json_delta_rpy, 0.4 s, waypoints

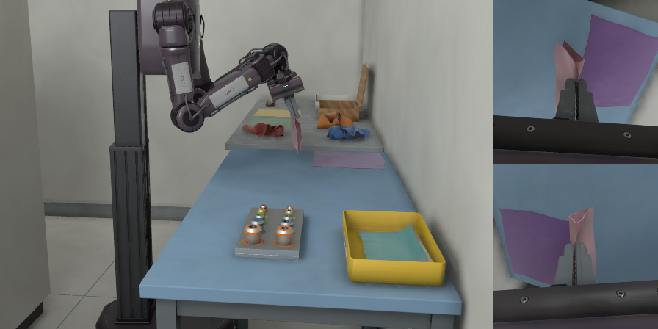R 465 -90 181, 34 -1 -94, -94 0 -34, 2. L 465 91 182, 34 0 -94, 94 1 34, 2. Base. Camera 293 -2110 493, 0 97 -23, 100 0 0

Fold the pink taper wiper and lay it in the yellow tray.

{"right": {"position": {"x": -0.9, "y": 0.3, "z": 0.5}, "rotation": {"roll": 0.0, "pitch": -0.1, "yaw": 0.0}, "grip": 0.00}, "left": {"position": {"x": -0.8, "y": 0.7, "z": 0.5}, "rotation": {"roll": 0.1, "pitch": -0.1, "yaw": 0.0}, "grip": 0.01}, "base": {"forward": 13.0, "left": -72.0, "turn_left": -1.6}}
